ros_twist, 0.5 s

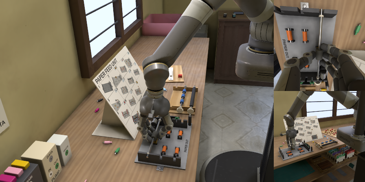R 430 470 46, 4 1 -100, 99 11 4, 19, tips 0 -22 176, 30 12 178, 0 20 178, -30 12 178. Base. Camera 146 1275 686, 35 -81 -46, -93 -37 -6

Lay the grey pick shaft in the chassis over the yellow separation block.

twist: {linear: {x: 0.000, y: 0.000, z: 0.000}, angular: {x: 0.00, y: 0.00, z: 0.00}}
gripper: {position: 0.033}
thumb: {thumb_x: 0.000, thumb_y: -0.020, thumb_z: 0.003}
index: {index_x: 0.000, index_y: 0.026, index_z: 0.001}
middle: {middle_x: 0.000, middle_y: 0.015, middle_z: 0.001}
ring: {ring_x: 0.000, ring_y: 0.028, ring_z: 0.001}
cmd_vel: {linear: {x: 0.000, y: 0.000}, angular: {z: 0.000}}
